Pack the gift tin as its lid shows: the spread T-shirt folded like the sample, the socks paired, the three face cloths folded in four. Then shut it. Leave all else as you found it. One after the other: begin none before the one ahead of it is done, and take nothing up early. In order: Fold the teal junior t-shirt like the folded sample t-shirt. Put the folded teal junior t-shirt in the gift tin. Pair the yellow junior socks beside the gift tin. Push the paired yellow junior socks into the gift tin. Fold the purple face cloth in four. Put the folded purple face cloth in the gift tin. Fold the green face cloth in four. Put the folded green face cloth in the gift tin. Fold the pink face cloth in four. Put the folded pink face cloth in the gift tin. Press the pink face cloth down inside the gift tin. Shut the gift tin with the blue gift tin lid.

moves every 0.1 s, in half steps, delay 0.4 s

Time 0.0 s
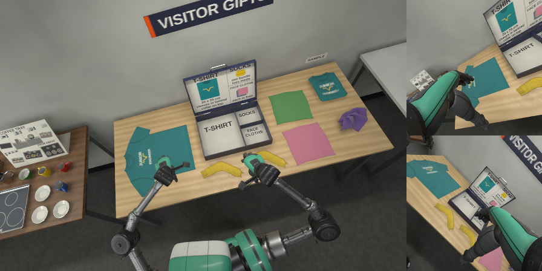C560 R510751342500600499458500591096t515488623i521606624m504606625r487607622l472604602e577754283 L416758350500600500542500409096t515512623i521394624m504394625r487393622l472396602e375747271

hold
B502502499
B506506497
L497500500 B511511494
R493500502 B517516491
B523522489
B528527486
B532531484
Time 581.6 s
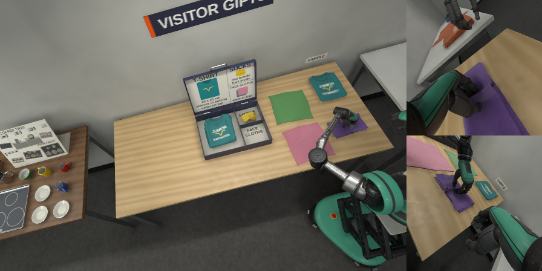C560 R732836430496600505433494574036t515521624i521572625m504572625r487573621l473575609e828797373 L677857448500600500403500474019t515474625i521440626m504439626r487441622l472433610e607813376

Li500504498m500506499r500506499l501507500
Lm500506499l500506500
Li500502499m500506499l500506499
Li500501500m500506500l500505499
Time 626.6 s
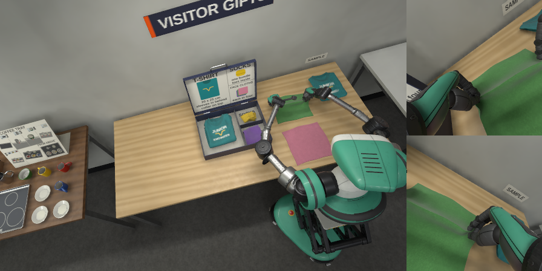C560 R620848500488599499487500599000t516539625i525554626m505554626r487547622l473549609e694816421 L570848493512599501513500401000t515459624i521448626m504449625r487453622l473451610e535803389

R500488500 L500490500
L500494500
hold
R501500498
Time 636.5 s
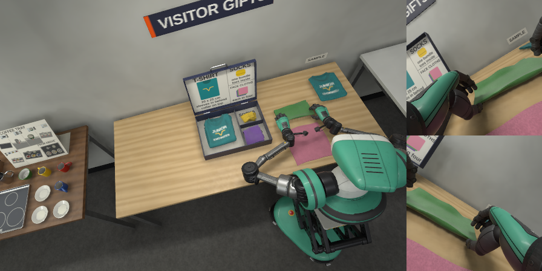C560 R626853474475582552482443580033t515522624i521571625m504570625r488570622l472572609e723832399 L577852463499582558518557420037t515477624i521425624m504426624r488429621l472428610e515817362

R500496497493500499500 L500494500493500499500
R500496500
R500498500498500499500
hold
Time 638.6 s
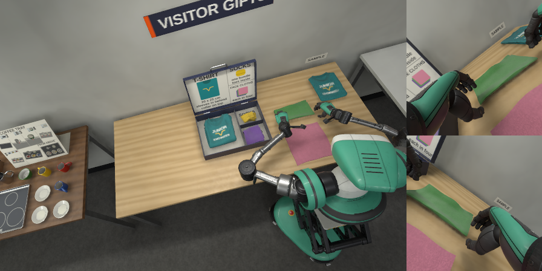C560 R633844468481595524467470590033t515523624i521571625m504570625r488571622l472573609e730819402 L575843458509595529499529404050t515486624i521421625m504421625r488420621l472418610e510804360

R516486500495490496500 L498486509495520503500
R516488500495490496500 L498486509492520504500e504482511
R514490499497490495500 L496488507492518504500e504482511
R513490500497490495500 L496490507493518502500
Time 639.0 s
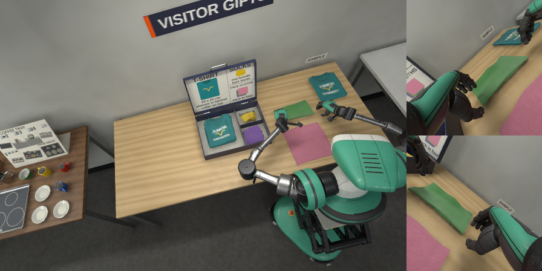C560 R636841468482596520459474587033t515523624i521571625m504570625r488571622l472573609e733816401 L575840459511597521484523404050t515486624i521421625m504421625r488420621l472418610e510800361

R513490500495490496500 L499494507495520503500
R511490499495492496500 L501496508495520503500
R513492497497494497500 L501496508497520503500
R513494497498494496500 L499496507499520504500
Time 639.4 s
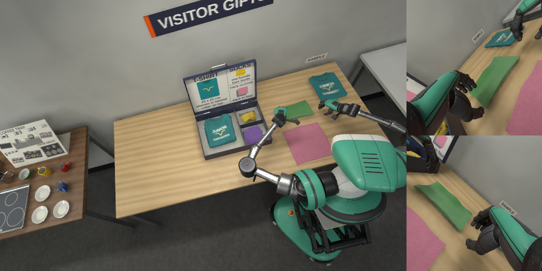C560 R639839467484597516452478585033t515523624i521571625m504570625r488571622l472573609e734813400 L574837461511598515470517406050t515486624i521421625m504421625r488420621l472418610e511797363

R513494497498494496500 L502498507499522504500
R510492498498494499500 L504498508499522504500
R510492498498496499500 L505498509499520504500
R511494499498496496500 L507498511497520503500
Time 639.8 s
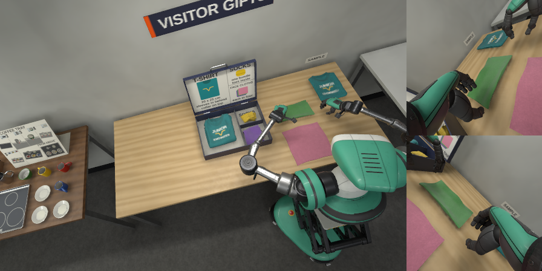C560 R642837467486598513446482582033t515523624i521571625m504570625r488571622l472573609e736811400 L574836462510599510456514411050t515486624i521421625m504421625r488420621l472418610e512797366

R511494499498494496500 L507498511497520503500
R511494499 L509498511500520503500
R511494496498496499500 L509498511500522503500
R509494495497494497500 L509498511499522504500
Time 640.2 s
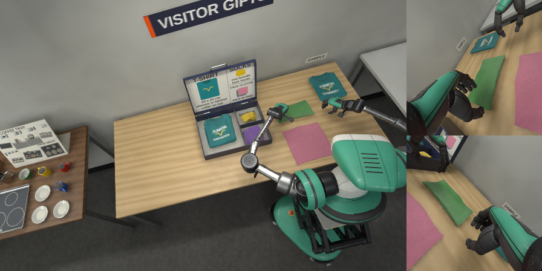C560 R644836467488599511443484581033t515523624i521571625m504570625r488571622l472573609e737810399 L575836464509599507442511419050t515486624i521421625m504421625r488420621l472418610e515798370

R510494498497494497500 L511498512499520504500
R510494498500496497500 L513498513499520504500
R510494498500496497500 L514498514497520503500
R510494498497494497500 L515498513497520503500
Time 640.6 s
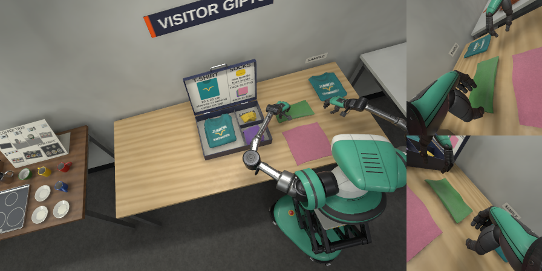C560 R647835466489599510440486579033t515523624i521571625m504570625r488571622l472573609e738808398 L577836466508600505430509429050t515486624i521421625m504421625r488420621l472418610e518799375

R508496499497494497500 L515498513499520504500e527492527
R508496499500494497500 L515498513499522504500e528490526
R508496496500496497500 L517498514500522503500
R508496496497496497500 L518498515500520503500
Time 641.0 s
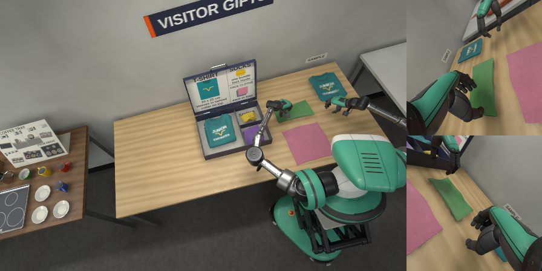C560 R649834466491599508437488576033t515523624i521571625m504570625r488571622l472573609e739807398 L579836469506600503420506441050t515486624i521421625m504421625r488420621l472418610e524799381

R507498498497494497500 L518498515499520504500
R507498498500494497500 L517498514499520504500
R507498498500496497500 L515500513499518504500
R507498498 L515500510500514503500
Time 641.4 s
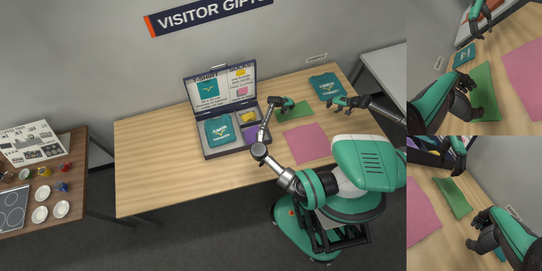C560 R651833465493600507434490574033t515523624i521571625m504570625r488571622l472573609e739807397 L583835472503600502411504454050t515486624i521421625m504421625r488420621l472418610e530798386

R504498498498498499500 L512498507500512503500
L508498506499508502500
hold
hold
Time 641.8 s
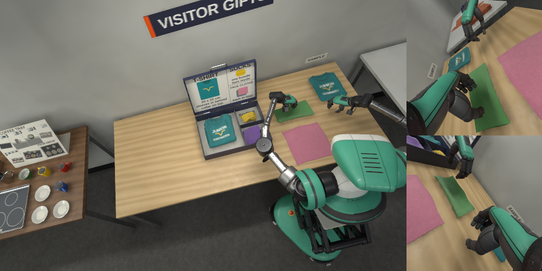C560 R652833465494600506431492572033t515523624i521571625m504570625r488571622l472573609e740806397 L586835475501600500406501467050t515486624i521421625m504421625r488420621l472418610e538797392

hold
R500500500t500497500i500503500m500503500r500503500l500503500 L497500497500498500500t500497500i500503500m500503500r500503500l500501500
R499500502 L495500496500494500500t500495500i500505500m500505500r500505500l500503500
R496502502500502500500t500498500 L492500494500490500500t500495500i500505500m500505500
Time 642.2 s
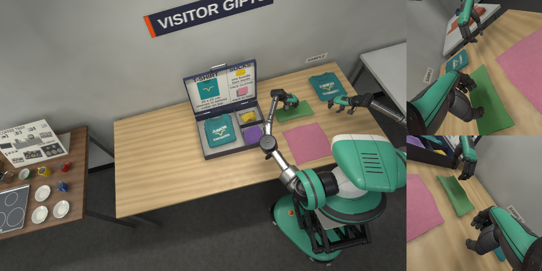C560 R653833465495600505430493571033t515523624i521571625m504570625r488571622l472573609e739806397 L588835476500600499404500471050t515486624i521421625m504421625r488420621l472418610e541796393

R492500504500504500500e495496506 L491500492501486498500i500502500m500501500r500504500l500505500
R490500502497506500500 L491500489501482498500t500488498i500506499m500503499r500502500
R490500502499506502500 L489500488500482500500t499500500i500501500m500501500
R492504504500506500500 L487504487498482499500t500493499i500505499m500504499
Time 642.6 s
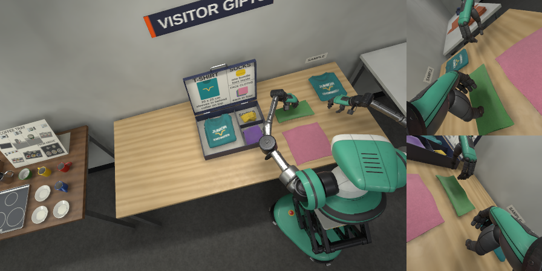C560 R652833465495600505430493571038t515521624i521573625m504573625r488574622l472575609e739807397 L587835476500600500405500468043t515482624i521424625m504424625r488424621l472420610e539796392

R491504505500506500500 L488502490500482497500t500505501i500498500m500500501
R491504505498506499500 L489502491500480497500m500499500
R489504504 L489502491500480500500
R489504504500504500500 L489502491500482500500
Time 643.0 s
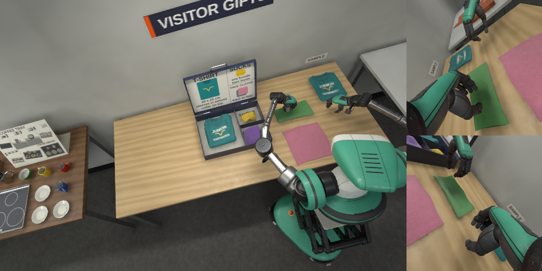C560 R651834466495600504433493574038t515520624i521574625m504573625r488574622l472575609e738807399 L585836473500600500410500457034t515476624i521428625m504427625r488426621l472424610e533797388

R489504504499506502500 L491502489500482500500
R489504504499506502500 L492504491500482497500
R491504505500506500500 L491504492500480497500e480492483
R491504505500506500500 L491504492498480499500
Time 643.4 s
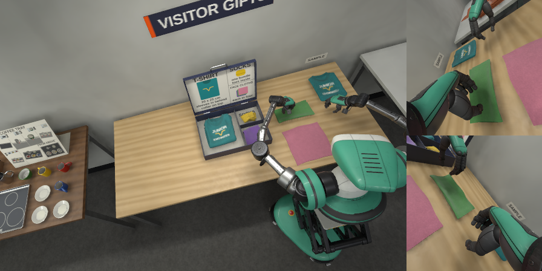C560 R648835467495600504436494577038t515520624i521574625m504573625r488574622l472575609e736808401 L582837472501600500417501445038t515480624i521427625m504427625r488426621l472424610e528797384

R489504504499506502500 L491502492500482500500
R489504504500506500500 L494502492500482500500
R489504504500506500500 L494502492500482500500
R488506505500506500500 L492504494500480497500
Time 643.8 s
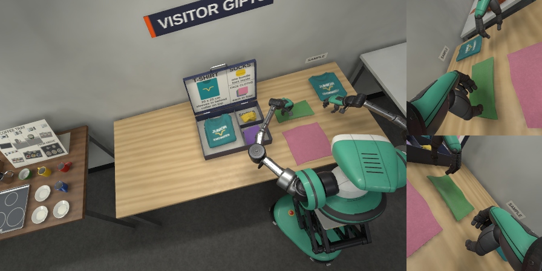C560 R646836468495600503440494579038t515520624i521574625m504573625r488574622l472575609e734809403 L580837470502600500426502433038t515480624i521427625m504427625r488426621l472424610e523796380

R488506505499506502500 L494504495500480497500
R488506505 L494504495500482500500
R489504504498506499500 L497504495500482500500
R489504504498508499500 L498504496500482500500
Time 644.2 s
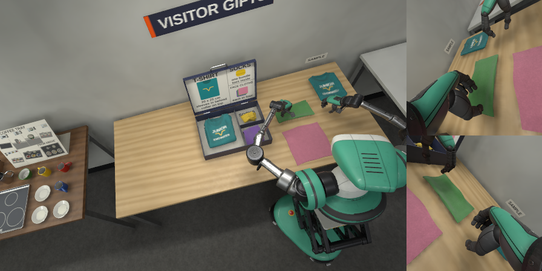C560 R644837469495600503443494582038t515520624i521574625m504573625r488574622l472575609e731810405 L579838468503600500435502424038t515480624i521427625m504427625r488426621l472424610e521796377

R488506505499508502500 L495506496498480499500
R488508505499508502500 L495504496500480497500
R488508505499508502500 L497504495500482497500
R486506507499508502500 L498506496498482499500
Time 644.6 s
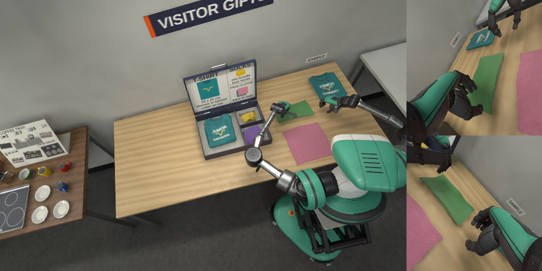C560 R641838470495600502447496585038t515520624i521574625m504573625r488574622l472575609e729811407 L578839467503600501447502415038t515480624i521427625m504427625r488426621l472424610e519796375

R486506507499508502500 L498506496498482499500
R486506507499510502500 L497506497498482499500
R485508506497510500500 L495506496498480499500
R485508506498508499500 L498508496498480499500e497494497
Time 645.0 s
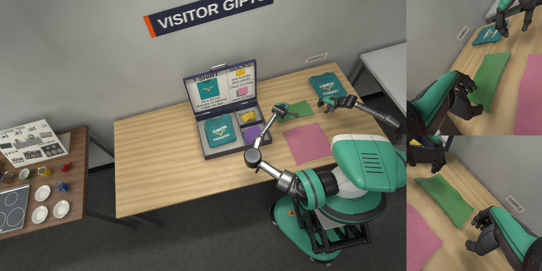C560 R638840471494600501452496587038t515520624i521574625m504573625r488574622l472575609e726813408 L577840467505600501459503409038t515480624i521427625m504427625r488426621l472424610e518796374

R485508506499508502500 L498508496500482497500
R488510505499508502500 L498508499500482497500
R486510504499508502500 L498506499500482500500
R486510504500510500500 L500508497500482500500
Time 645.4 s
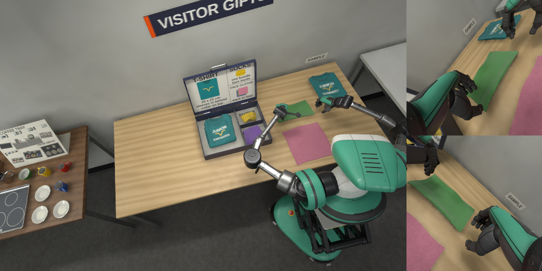C560 R635841473493600500458497591038t515520624i521574625m504573625r488574622l472575609e722814411 L576842466506600501473502404038t515480624i521427625m504427625r488426621l472424610e517795374

R486510507499510502500 L498510496498482499500
R486512507499508502500 L498512496498480499500
R488514505497508500500 L498512499498480499500
R487514503497508500500 L498514499498482499500
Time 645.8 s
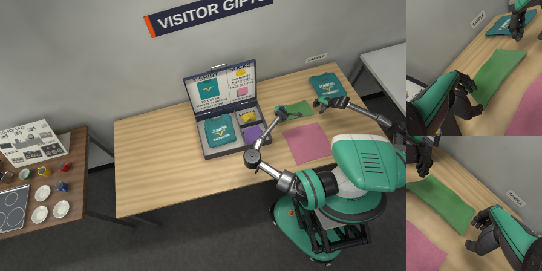C560 R632843474492600499463498593038t515520624i521574625m504573625r488574622l472575609e719816412 L576844466507600501486502401038t515480624i521427625m504427625r488426621l472424610e517795374

R489514504499508502500e488500505 L498514499500482497500
R489520504500510500500 L498518499498482499500
R490522502500510500500 L498520499498482499500
R492524501500508500500 L500524500498484499500
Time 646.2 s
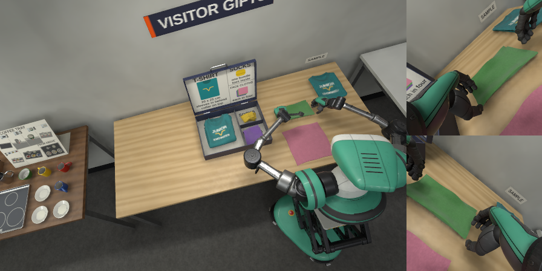C560 R629846475492600498470499595038t515520624i521574625m504573625r488574622l472575609e716817414 L576846465508600502500501400038t515480624i521427625m504427625r488426621l472424610e518797374

R493522502500506500500 L500522500500486500500
R494518501500504500500 L499518502499490502500
R497512500500504500500 L500512500499492502500
L500506500
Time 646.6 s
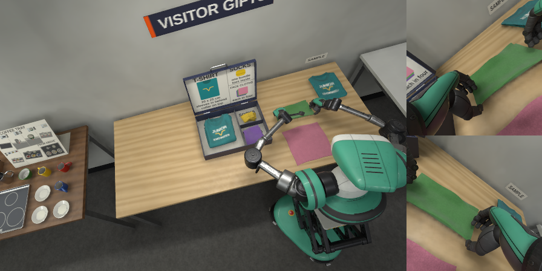C560 R627851476491600498476500597038t515520624i521574625m504573625r488574622l472575609e713818414 L575850465509600502514501401038t515480624i521427625m504427625r488426621l472424610e519798375

R500502500
hold
hold
R500504500 L500504500
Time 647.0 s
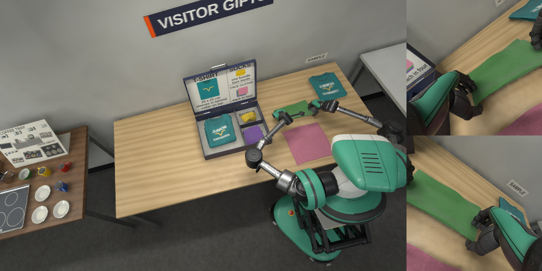C560 R626854476491600498479500598038t515520624i521574625m504573625r488574622l472575609e712820414 L575854465508600502521500402038t515480624i521427625m504427625r488426621l472424610e520800376

R500508500 L500510500
R500512500 L500512500
R500512500 L500512500
R501512498 L500512500e500498500
R501512498 L500512500
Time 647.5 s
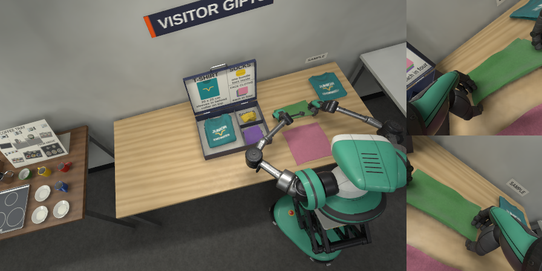C560 R626855476491600498479500598038t515520624i521574625m504573625r488574622l472575609e712820414 L575855465508600502521500402038t515480624i521427625m504427625r488426621l472424610e520800376

L500508500
Li500500501m500500501
Rm500501501 L498506499498500499500
Ri501500500
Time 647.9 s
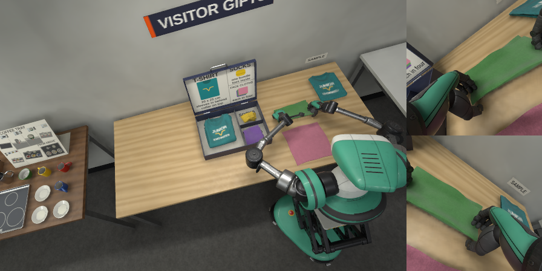C560 R626857476491600499479499598038t515520624i521573625m504573625r488574622l472575609e712821414 L575857465508600502521500402038t515480624i521427625m504427625r488426621l472424610e520800376

Rt500503500i500498500m500499501r500496500l500498500 Lt500497500i500503500m500502501r500502500l500501500
Rt500505500i500496500m500496501r500494500l500495500 Lt500495500i500506500m500505500r500505500l500503500
Rt500505500i500496500r500494500 Lt500495500i500506500l500504500
Rt500504500i500495500m500496500r500494500l501495500 L501506498t500495500i500506500m500505500r500505500l500504500
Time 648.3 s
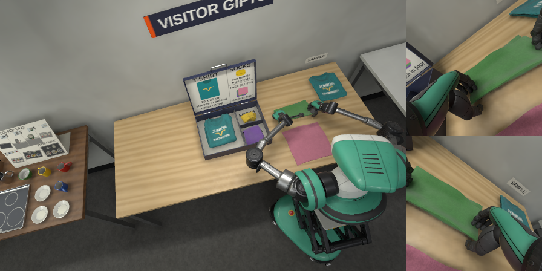C560 R626857476491600499479499598038t515520624i521573625m504573624r488574622l472575609e712821413 L575857465508600502521501402038t515480624i521427626m504427625r488426621l472424610e520800376

Rt500504500i500496500m500496500r500494500l501495500 Lt500496500i500507499m500504500r500505500l500504500
Rt500504500i500495500m500496500r500494500l500495500 Lt500496500i500507499m500504500l500505500
R500508497t500504500i500495500m500496501r500494500l500495500 Lt500496500i500506500m500504501r500505500l500506500
Rt500504500i500495500m500497501r500494500l500495500 Lt500496500i500505500m500504501r500505500l500506500
